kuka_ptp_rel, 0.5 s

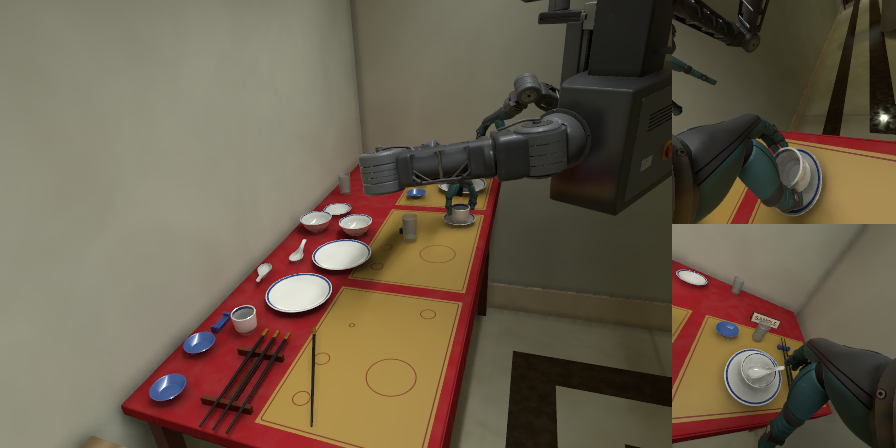R joints 36 52 -30 133 43 -98 50, 470 -223 937, 0 0 -100, 100 0 0, 96, tips 15 -12 123, 21 106 124, 4 106 125, -13 107 122. L joints 81 43 -98 112 105 -51 -46, 398 38 812, -1 1 -100, 25 97 0, 64, tips 15 -7 125, 24 -87 126, 6 -86 126, -10 -42 58. Torso joints 249. Base. Camera -435 1099 1435, 74 -51 -44, -61 -79 -11

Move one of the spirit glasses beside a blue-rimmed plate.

R: PTP_REL {A1 -0.37, A2 0.09, A3 -0.12, A4 0.04, A5 -0.29, A6 0.34, A7 0.07}
L: PTP_REL {A1 4.32, A2 7.52, A3 3.54, A4 2.57, A5 6.87, A6 -6.74, A7 -3.96}
L: GRIP(69.0)
L: SET_thumb({thumb_x 0.0, thumb_y -0.9, thumb_z 0.0})
L: SET_ring({ring_x 0.1, ring_y 1.3, ring_z 5.4})
SET_torso({t1 2.5})
